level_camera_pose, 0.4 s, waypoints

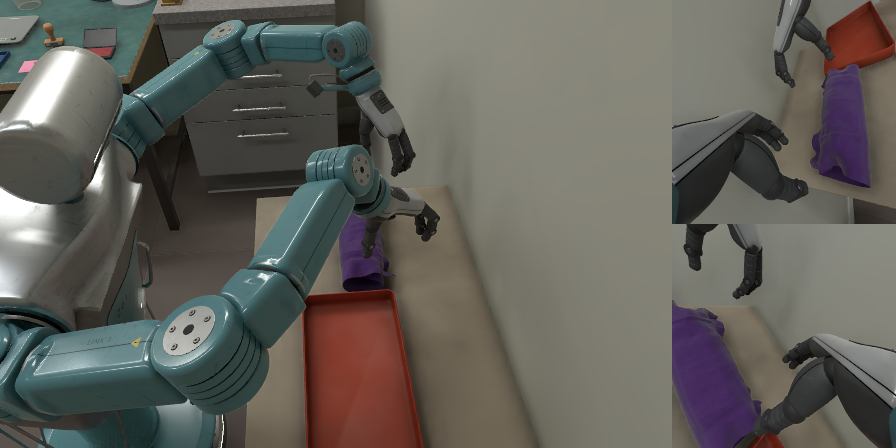R 83 624 576, 0 100 0, 90 0 43, 88, tips 15 -4 125, 21 99 125, 4 99 125. L 74 621 784, 0 100 0, -71 0 70, 59, tips 15 -10 124, 21 -84 125, 4 -84 125. Base. Camera 717, -2 71 70, 100 2 0
R521656394500600500590500543088t500500500i500500500m500500500 L518655446500600500429500570059t500500500i500500500m500500500 B500500500

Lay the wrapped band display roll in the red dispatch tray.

R516656401500600500595500531096t500495499i500504499m500505500 L514653463500600500412500548060m500499500
